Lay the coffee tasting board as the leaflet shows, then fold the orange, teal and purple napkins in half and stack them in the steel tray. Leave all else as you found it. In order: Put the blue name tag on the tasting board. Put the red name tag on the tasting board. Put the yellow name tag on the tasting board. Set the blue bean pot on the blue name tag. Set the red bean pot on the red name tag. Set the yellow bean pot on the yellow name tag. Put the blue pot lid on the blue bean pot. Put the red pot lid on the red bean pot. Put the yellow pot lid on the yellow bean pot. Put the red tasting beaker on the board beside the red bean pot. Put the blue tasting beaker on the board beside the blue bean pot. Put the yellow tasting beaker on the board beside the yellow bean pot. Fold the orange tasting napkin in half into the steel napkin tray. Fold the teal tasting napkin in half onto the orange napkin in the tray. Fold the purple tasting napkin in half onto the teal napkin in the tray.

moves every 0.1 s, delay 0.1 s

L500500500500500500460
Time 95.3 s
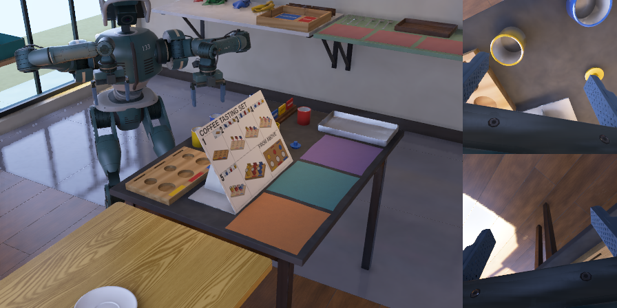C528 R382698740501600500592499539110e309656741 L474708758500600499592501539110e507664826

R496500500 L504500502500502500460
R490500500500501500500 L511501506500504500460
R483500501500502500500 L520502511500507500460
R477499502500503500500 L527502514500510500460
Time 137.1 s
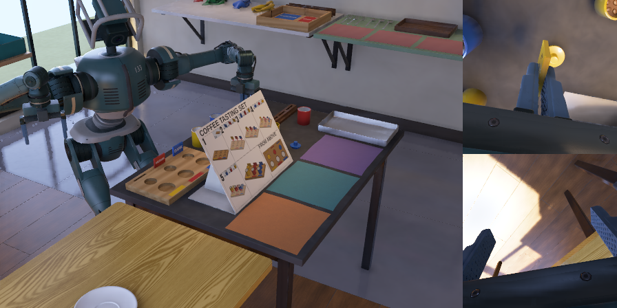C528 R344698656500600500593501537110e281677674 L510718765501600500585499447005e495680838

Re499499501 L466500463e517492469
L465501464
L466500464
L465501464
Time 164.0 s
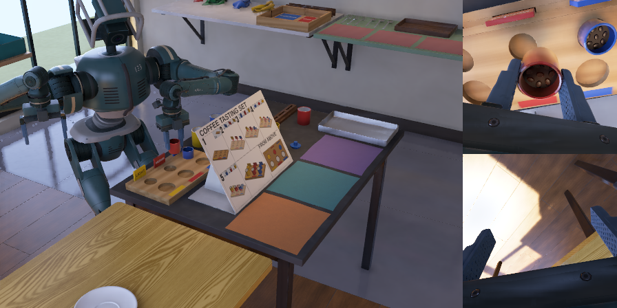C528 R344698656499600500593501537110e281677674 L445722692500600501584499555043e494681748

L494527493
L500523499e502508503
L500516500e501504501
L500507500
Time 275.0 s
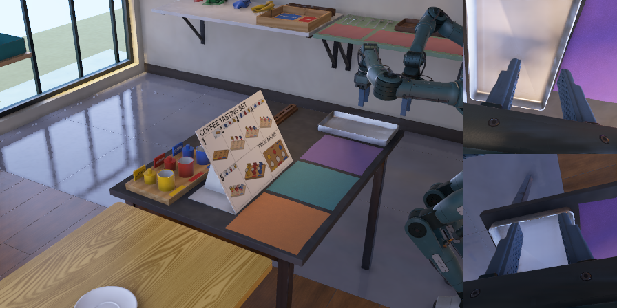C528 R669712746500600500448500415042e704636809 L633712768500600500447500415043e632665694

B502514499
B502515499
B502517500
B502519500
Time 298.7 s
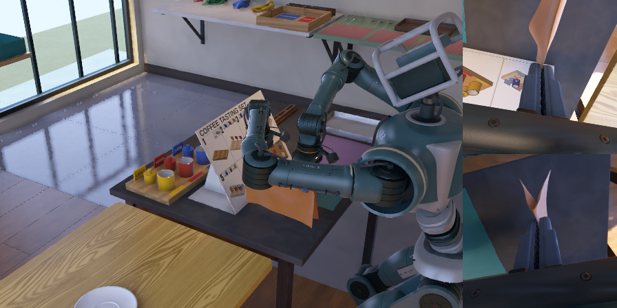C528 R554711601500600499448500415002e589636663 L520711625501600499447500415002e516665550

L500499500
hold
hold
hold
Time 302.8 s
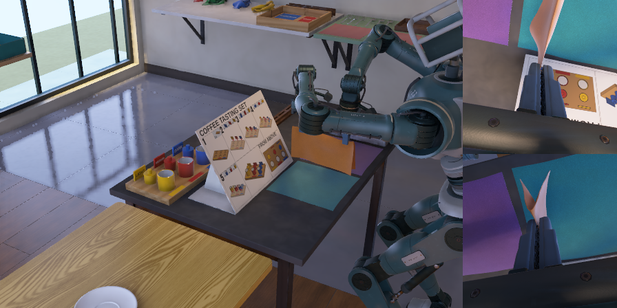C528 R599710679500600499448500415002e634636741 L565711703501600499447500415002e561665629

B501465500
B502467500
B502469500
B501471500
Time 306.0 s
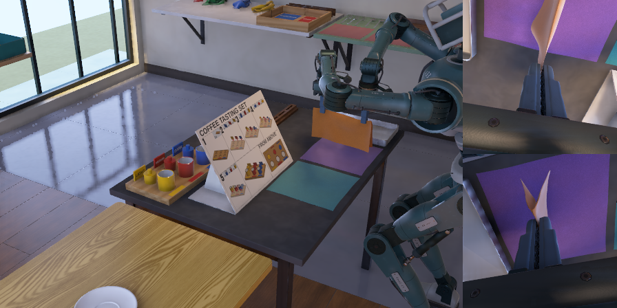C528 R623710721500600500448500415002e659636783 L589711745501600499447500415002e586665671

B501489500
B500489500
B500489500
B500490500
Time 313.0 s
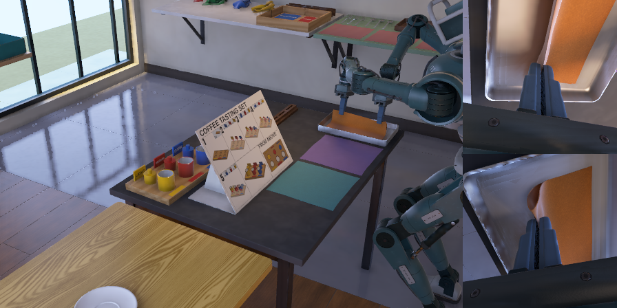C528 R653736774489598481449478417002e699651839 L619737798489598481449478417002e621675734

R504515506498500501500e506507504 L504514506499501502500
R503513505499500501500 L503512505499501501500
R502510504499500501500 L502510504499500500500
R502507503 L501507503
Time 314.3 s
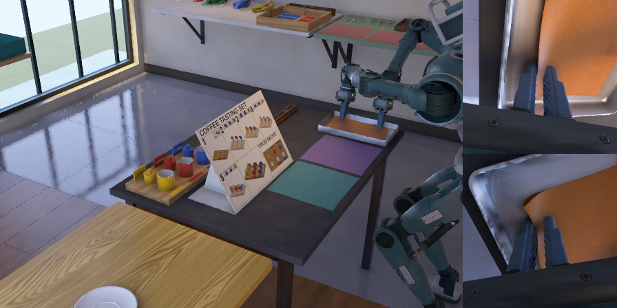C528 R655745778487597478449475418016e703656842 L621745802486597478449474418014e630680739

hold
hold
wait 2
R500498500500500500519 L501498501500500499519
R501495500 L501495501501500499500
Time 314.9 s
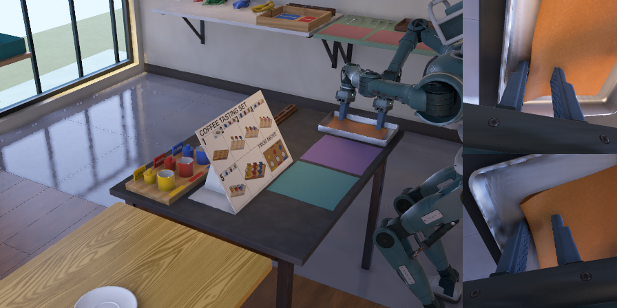C528 R655745778487597478449475418027e703656842 L621745802486597478449474418027e630680739

R501491501501500500500 L501491501502500499500
R501488501502500499500 L500488501502500499500
R500485501503500498500 L500485501503500498500
R500482500505500497500 L500483500505500497500e484489490
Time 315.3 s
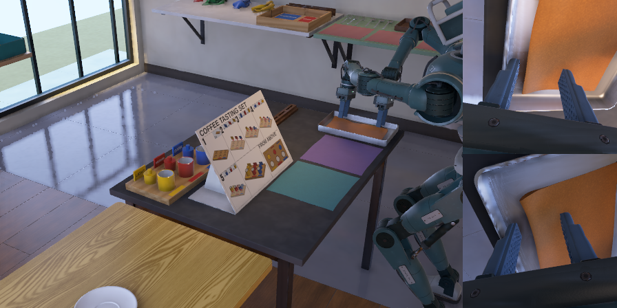C528 R656741778487597480449477417046e703654842 L621741802488597480449477417046e628679738

R498481496506500496500 L498481496506500496500e478488485
R495482490506500496500 L495482490506500496500e473489479
R489489482505500497500 L490489482505500496500
R485496475503500498500 L485496475503500497500
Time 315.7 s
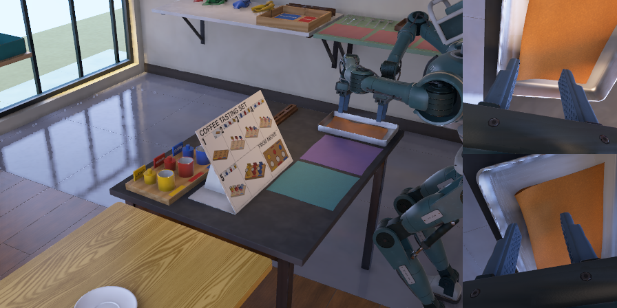C528 R654733775492599488448486416046e699648838 L620734799493599489448487416046e619674732

R483501470502500498500e463496474 L483500471502499498500
R482502469502500499500 L483502470502500498500
R482502469503500499500 L483502469502500498500
R483502470503500499500 L483502469502500498500
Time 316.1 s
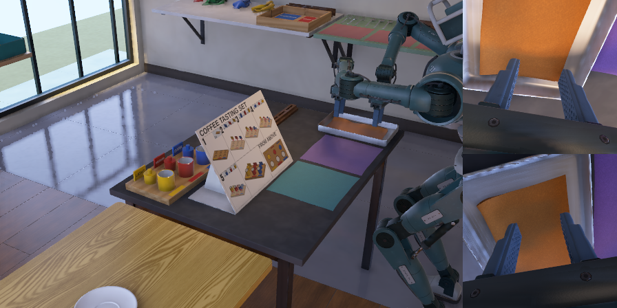C528 R647733763495600492448491415046e684646827 L612733787496600493447492415046e607674718

R483502470502500499500 L483502469502500499500e482500467
R483502470502500499500 L482501470502500499500e484498465
R483501471502500499500 L483501472502500498500e487499468
R485501473502500499500 L485501474502500498500
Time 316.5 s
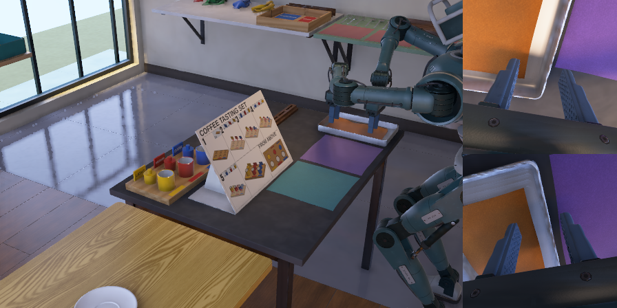C528 R641734751497600495447495415046e671647814 L606734776497600496447495415046e599674703

R486501476501500499500 L487501477
R488501480501500499500 L489501480501500499500
R490501483501500500500 L490501483501500499500
R492501486501500500500 L492501485501500499500
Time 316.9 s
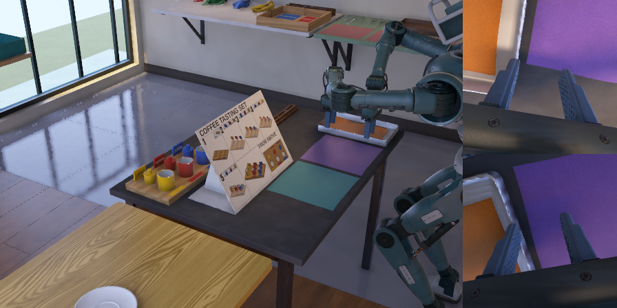C528 R634734740499600498447498415046e664649803 L600734765499600499447499415046e595675691

R494501489501500500500 L493500489
R495501492 L495500492
R497500495
hold
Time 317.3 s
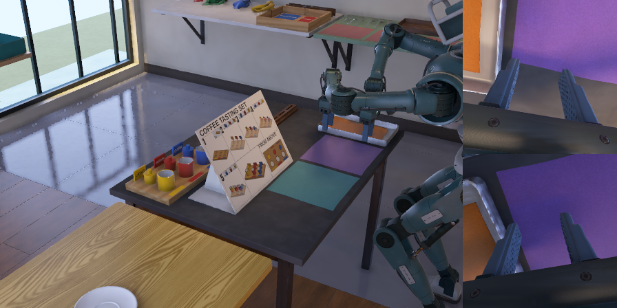C528 R632735736499600499447499415046e661650798 L597734760500600500447500415046e594675685

L500500500
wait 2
B500502500
B500505500
B499509500
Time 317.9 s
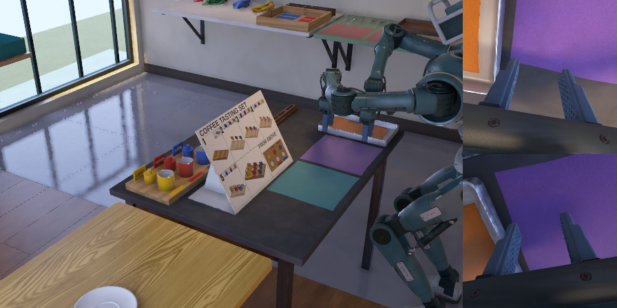C528 R632734735499600499447499415046e661651797 L597734760500600500447500415046e594675685

B499513500
B499516500
B499520500
B499523500
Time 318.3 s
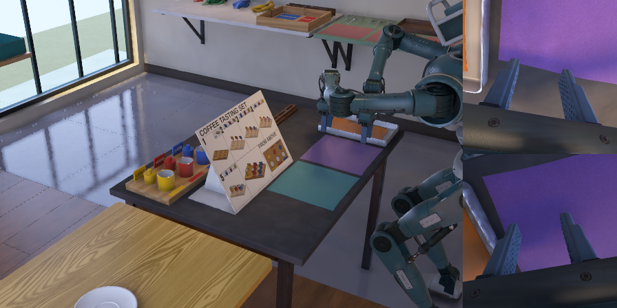C528 R630734732499600499447499415046e659651793 L595734756500600500447500415046e591675680

L500500499 B499526500
B498528501
B498531501
B498533500
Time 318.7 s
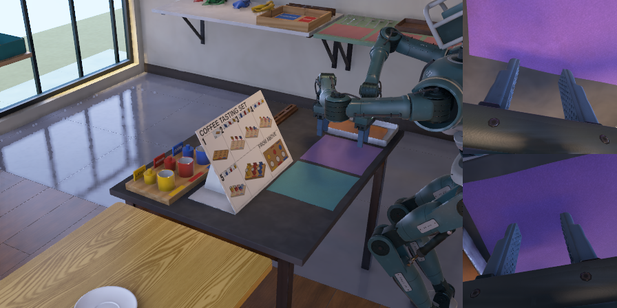C528 R625735723499600499447499415046e653651783 L590734747500600500447500415046e586675671

B498535500
B498537500
L500500500 B498538500
B498539500
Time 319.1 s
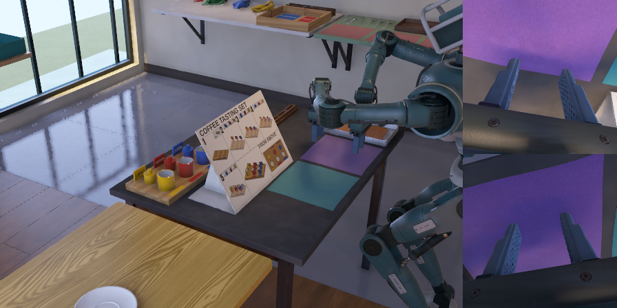C528 R618735710499600499447499415046e646651770 L583735734500600500447500415046e579675657

B497539501
B497539501
B498539500
B498539500
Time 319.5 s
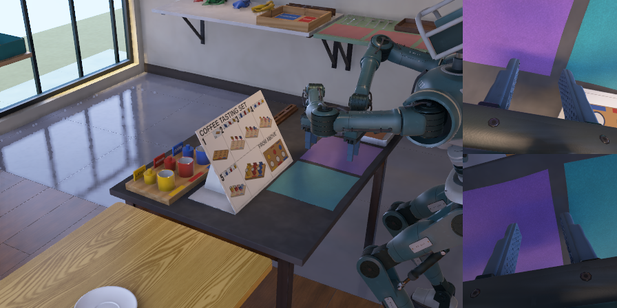C528 R609734693499600499447499415046e638651755 L574735718500600500448500415046e571675642

B498538500
B498536500
B498534500
B498533500
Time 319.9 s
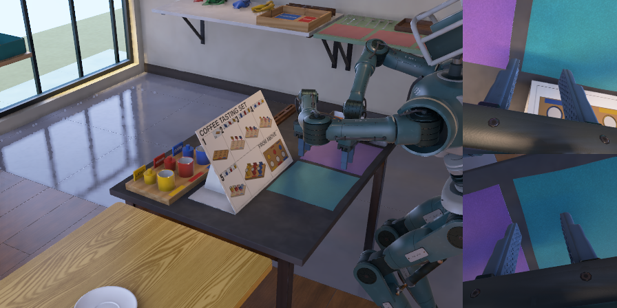C528 R602735680499600499447499415046e630651741 L567735705500600500447500415046e563675628

B498531501
B498528501
B498525500
B499522500
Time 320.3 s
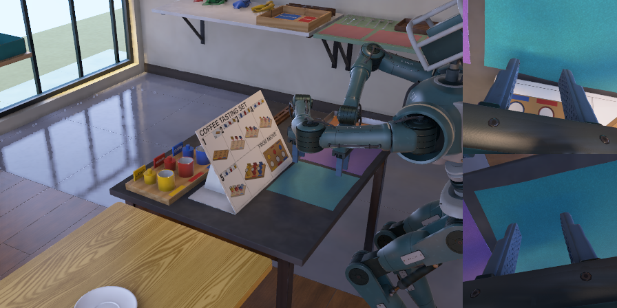C528 R594735667499600499448499415046e623651729 L560735691500600500448500415046e557675616

B499519500
B499516500
B499512500
B500508500
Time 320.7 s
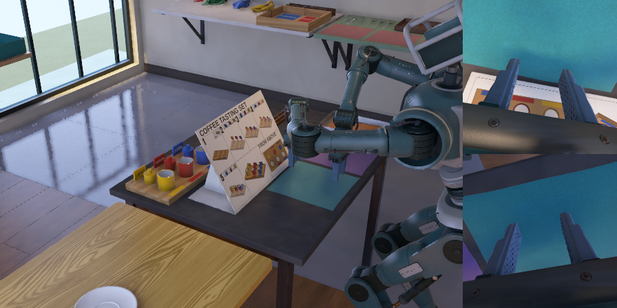C528 R591735660499600499448499415046e619651722 L556735685500600500448500415046e553675609

B500504500
hold
hold
R500505500 L500505500
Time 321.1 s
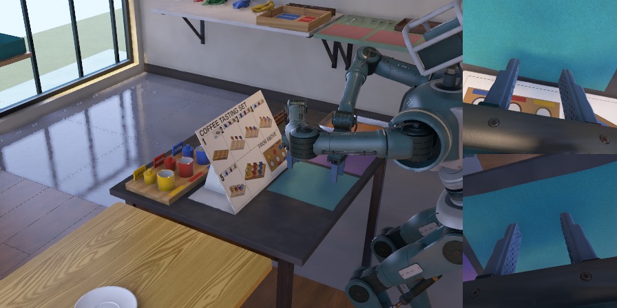C528 R589735658499600499448499415046e618651720 L554735682500600500448500415046e552675607

R500510501 L500510500
R501513501 L500514500
R501514501 L500515501
R501515501501500500500 L500516501
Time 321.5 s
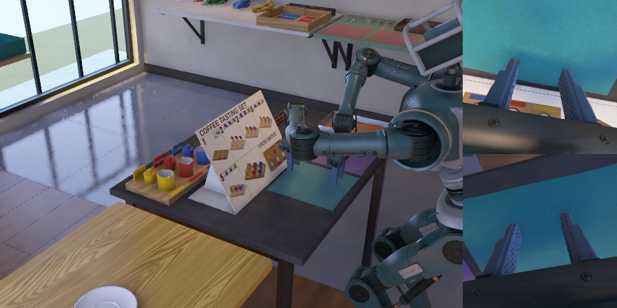C528 R589738658499600499448499415046e618652720 L554738682500600500448500415046e552677607

R500515501 L501517501
R500514500 L501515500
R501512500 L500512500
R500509500 L500510500
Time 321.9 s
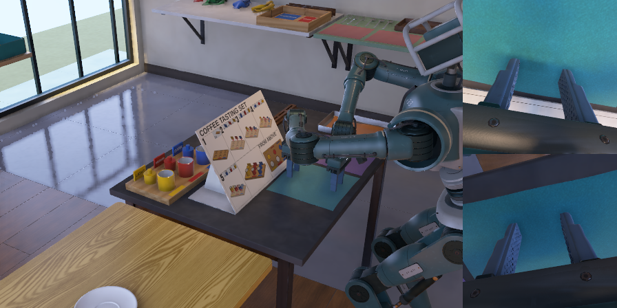C528 R590744658500600500447500415046e617656719 L555745682500600500448500415046e552681608

R500508500 L500508500
R500506500 L500506500
R500504500 L500505500
hold
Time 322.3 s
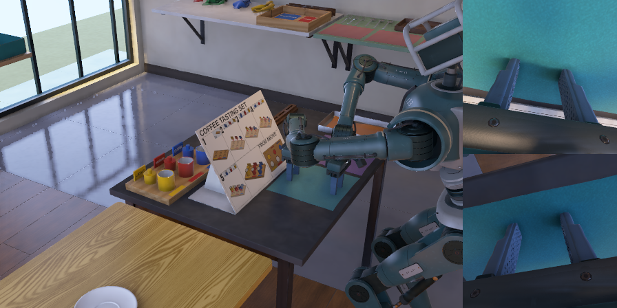C528 R590747658499600500447500415046e616658718 L555748683500600500448500415046e553682608

R500504500500500499500
hold
hold
R500504500501500500497 L500505500500500500497
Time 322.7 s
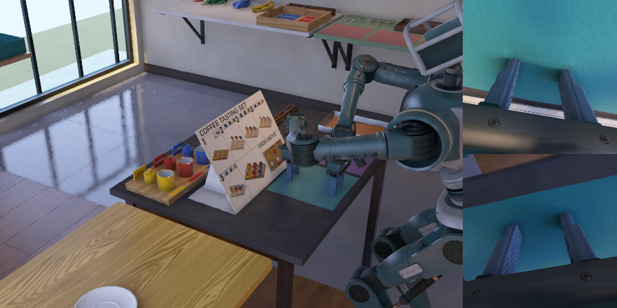C528 R590747658499600500447499415046e616658719 L555748683500600500448500415045e553682608

hold
L499505499499500500497
R501504501500500499497
L499505499499500500497
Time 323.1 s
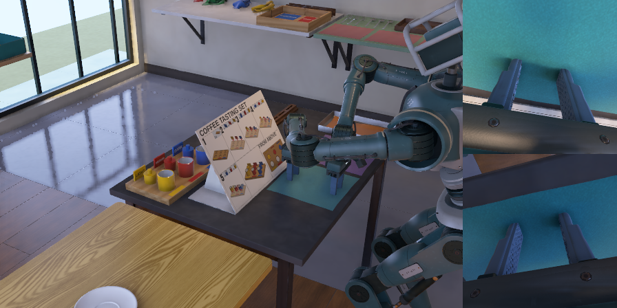C528 R589747658499600500447499415043e616658718 L555748683500600501447501415041e553683608

R501504501501500499497
L499505499499500500497
R501504501501500499497
L499505498499499500497
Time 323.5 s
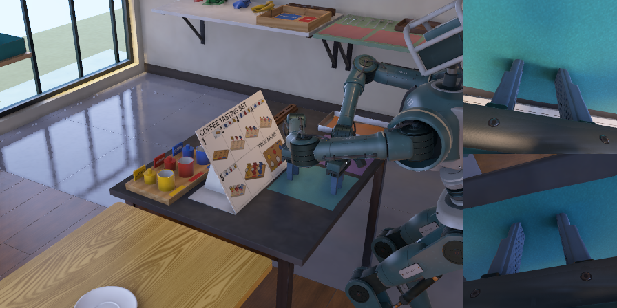C528 R589747658499600500447499415039e616658718 L555748683500600501447501415037e553683608

R501504502501500499497
L499505498499500500497
R501504502501500500497
L499505498499500500497
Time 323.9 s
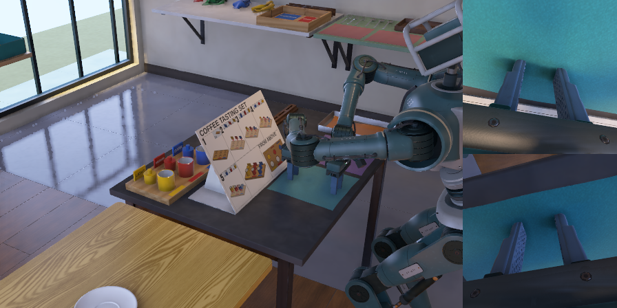C528 R589747658499600499447499415035e616658718 L555748683500600501447501415033e553683608

R501504502501500499497
L500505498499500500497
R501504502500500499497
L500505498499499500497
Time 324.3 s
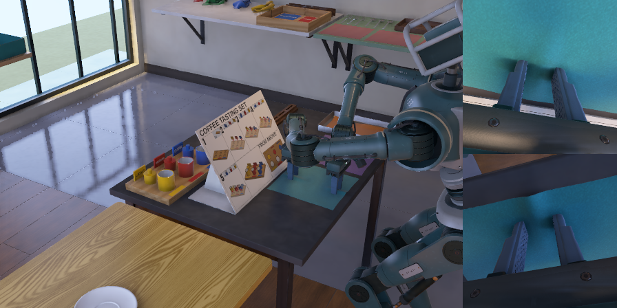C528 R589747658499600500447499415031e616658718 L555748683500600501447501415029e553683608

R501504502501500500497
L499505498499500500497
R501504501501499499497
L499505498499500500497
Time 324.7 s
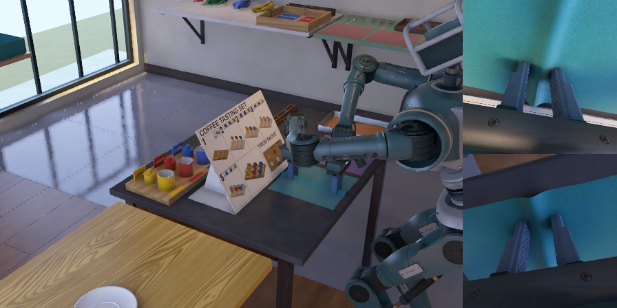C528 R589747658499600500447499415026e616658718 L555748683500600501447501415025e553683608

R501504501500500499497
L499505498499500500497
R501504501501500500497
L499505498499500500497
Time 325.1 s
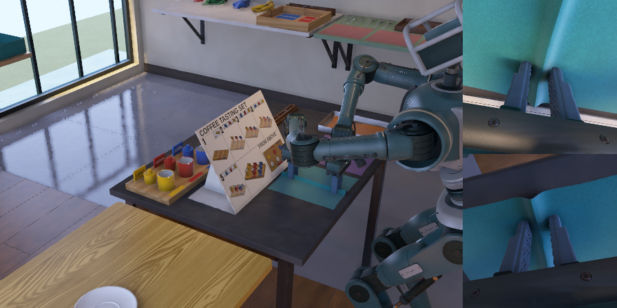C528 R589747658500600499447499415022e616658719 L555748683500600501447501415021e553683608

R501504500500500499497
R501504501500500499500 L500505498499499500497
R501504501500500499497
L499505498499500500497
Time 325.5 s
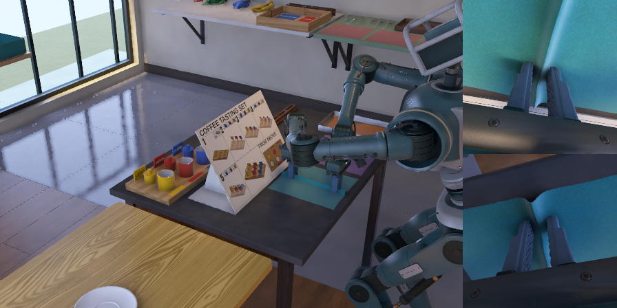C528 R589747658499600500447499415018e616658718 L555748683500600501447501415017e553683608

R500504500500500500497
L499505498499500500497
R500504500500499499497
L499505498499500500497
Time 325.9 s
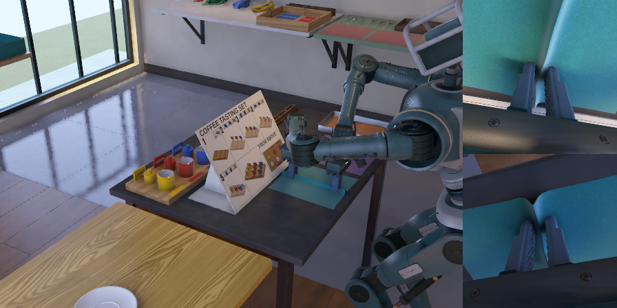C528 R590747658499600500447500415015e616658718 L555748683500600501447501415013e553683608

R500504500500500500497
L499505498499500500497
R500504499500500500497
L499505498499499500497
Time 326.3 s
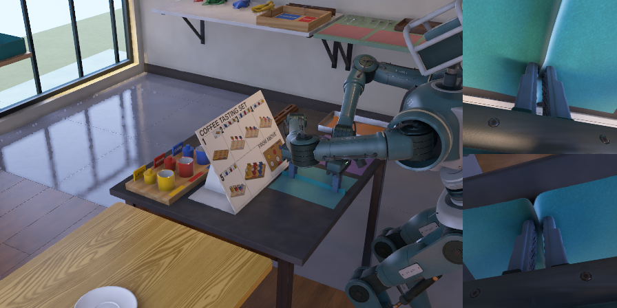C528 R590747658499600500447500415010e616658718 L555748683500600501447501415008e553683608

R501504500499500499497
L500505499
hold
hold
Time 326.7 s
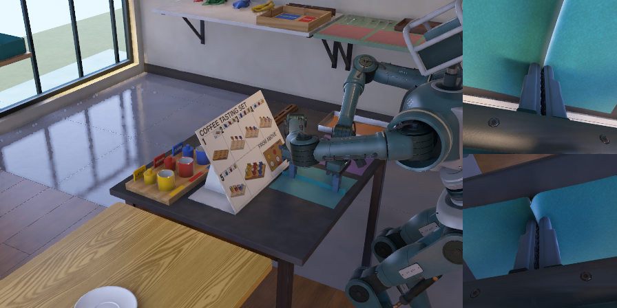C528 R589747658499600500447499415002e616658719 L555748683500600501448501415002e553683608

hold
R501501500500500499508 L500502499
R501498500 L500498499
R501492500 L500493499
R500487500 L500487499
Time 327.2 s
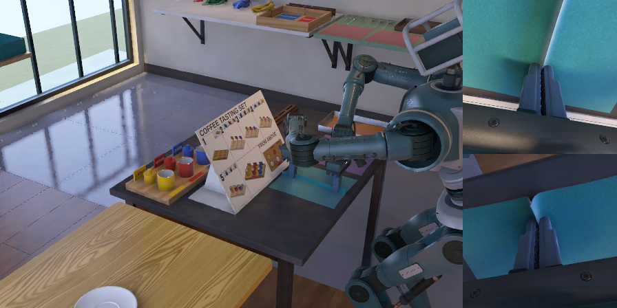C528 R590747658500600500447500415002e616658719 L555747683500600500448500415002e553683608

R500483500 L500483500e498487498
R500481500 L500480500e498486499
R500478500 L500477500
R500476500 L500476500
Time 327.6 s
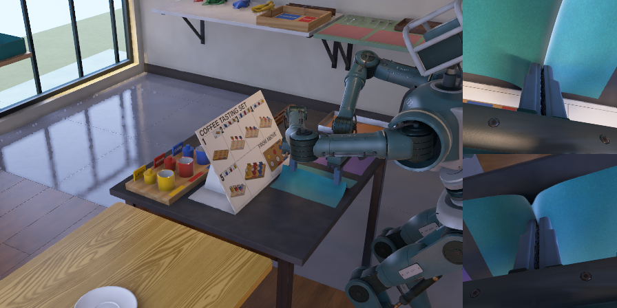C528 R590740658500600500447500415002e618654720 L555741682500600500448500415002e552678607

R500475500 L500475500
R500476500501499499500e504485500 L500475500
R500475500e504484499 L500475500
R500476500 L500476500
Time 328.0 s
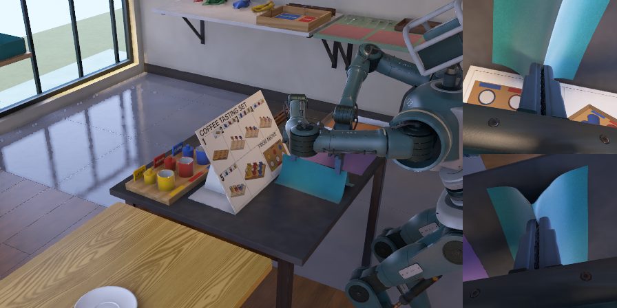C528 R590728658500600500448500415002e619648721 L555729682500600500448500415002e551673607

R500478500 L500477501
R500480500 L500480500
R500482499 L499483500
R500485500 L500485500
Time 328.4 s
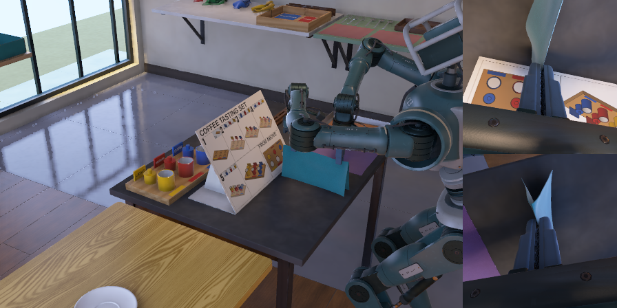C528 R590719658500600500448501415002e621643721 L555719682500600500448500415002e551669607

R500489500 L500489500
R500493500 L500492500
R500496500
hold
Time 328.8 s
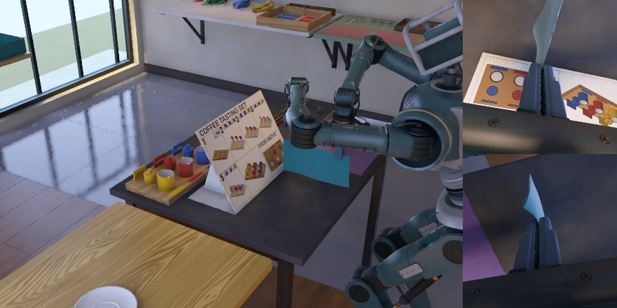C528 R590714658500600500448501415002e622641722 L555715682500600500448500415002e551667607

R500500500 L500500500
hold
hold
hold
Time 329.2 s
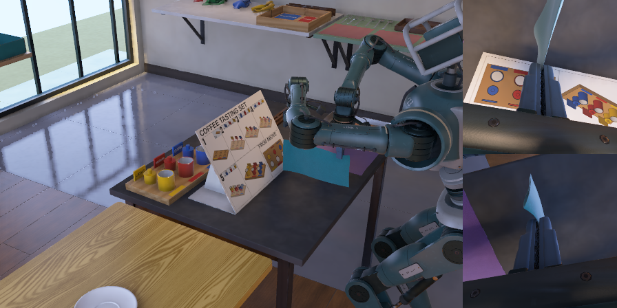C528 R590714658500600500448501415002e622641722 L555715682500600500448500415002e552667607

hold
B500497500
B500493500
B501489500
B501486500
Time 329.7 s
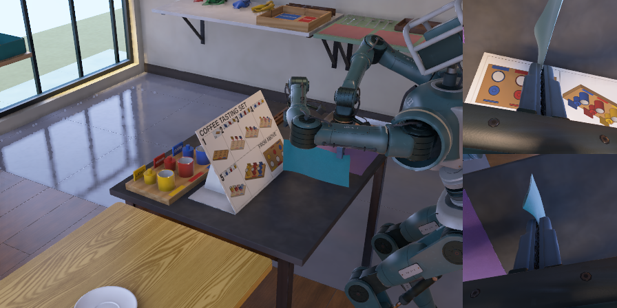C528 R590714659501600500448501415002e623641723 L555715683500600500448500415002e552667608

B501482500
B501478500
B501475500
B501473501
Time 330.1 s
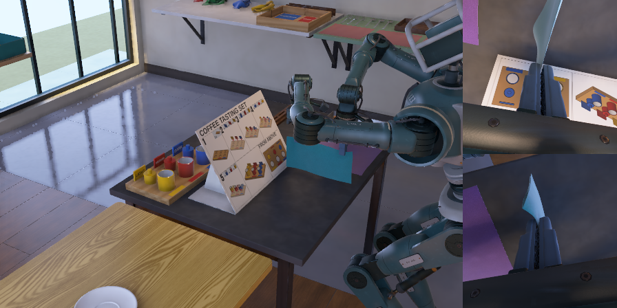C528 R593714665501600500448501415002e627641729 L558715689500600500448500415002e556667615

B502470501
B502467500
B502465500
B501464500
